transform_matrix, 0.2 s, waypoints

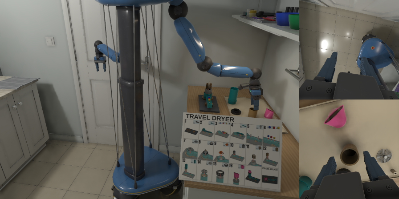R 361 -674 914, 9 -15 -98, -87 -49 -1, 68. L 80 565 989, 0 0 -100, 50 -87 0, 56. Base. Camera -1067 -945 1547, 70 58 -42, 64 -77 0
right matrix: 0.478 -0.874 0.091 0.361 -0.861 -0.486 -0.151 -0.674 0.176 -0.006 -0.984 0.914; gripper: 0.068
left matrix: 0.868 0.497 0.004 0.080 0.497 -0.868 0.002 0.565 0.004 0.000 -1.000 0.989; gripper: 0.056
base: 0.000 0.000 0.000

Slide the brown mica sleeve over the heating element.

right matrix: 0.478 -0.874 0.091 0.362 -0.861 -0.486 -0.151 -0.674 0.176 -0.006 -0.984 0.910
left matrix: 0.868 0.497 0.004 0.081 0.497 -0.868 0.002 0.565 0.005 0.000 -1.000 0.990
